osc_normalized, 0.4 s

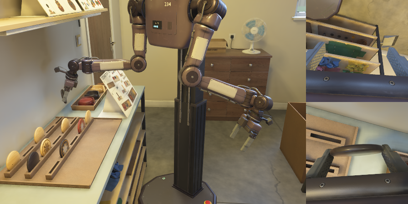R 403 -552 155, 27 -34 -90, -56 -82 14, 86. L 86 411 70, 35 -29 -89, 64 77 0, 110. Base. Camera 1117 862 696, -67 -64 -37, -68 73 -2

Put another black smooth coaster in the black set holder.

[-0.367, -0.207, -0.097, 0.035, 0.281, 0.374, -0.40, 0.000, 0.000, 0.000, 0.000, 0.000, 0.000, -1.00, 0.000, 0.000, 0.000]
